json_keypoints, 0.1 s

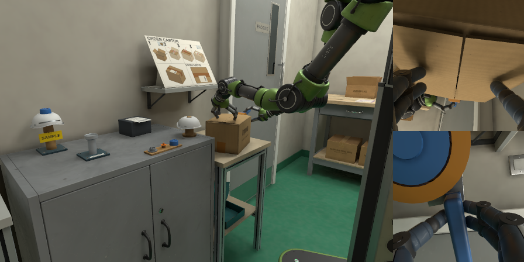R 502 -650 139, 100 -6 3, -3 2 100, 16, tips 0 -20 145, 12 12 146, -12 14 146. L 564 -265 186, -14 -63 -76, 99 -14 -7, 84, tips 0 51 146, 12 -50 146, -12 -50 146. Base. Camera 318 993 436, 30 -92 -25, -95 -31 -1
{"right": {"points": [381.8, -643.5, 135.7, 502.1, -650.6, 121.7, 501.0, -650.0, 157.2], "thumb": [0.0, -19.8, 145.0], "index": [11.5, 12.0, 145.6], "middle": [-11.5, 13.6, 145.7]}, "left": {"points": [581.7, -188.6, 276.8, 615.9, -272.1, 182.1, 512.9, -257.4, 189.4], "thumb": [0.0, 51.4, 145.9], "index": [11.5, -50.0, 146.4], "middle": [-11.5, -50.0, 146.5]}, "base": [0.0, 0.0, 0.000]}

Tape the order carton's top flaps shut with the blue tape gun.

{"right": {"points": [381.8, -645.6, 165.7, 501.8, -651.9, 158.9, 501.3, -650.3, 179.3], "thumb": [0.0, 10.0, 130.0], "index": [11.5, -8.2, 136.5], "middle": [-11.5, -10.6, 133.3]}, "left": {"points": [581.2, -189.0, 271.7, 616.0, -272.3, 176.3, 510.4, -257.2, 184.5], "thumb": [0.0, 53.4, 144.9], "index": [11.5, -50.7, 146.6], "middle": [-11.5, -49.2, 146.1]}, "base": [-0.1, -0.1, 0.000]}
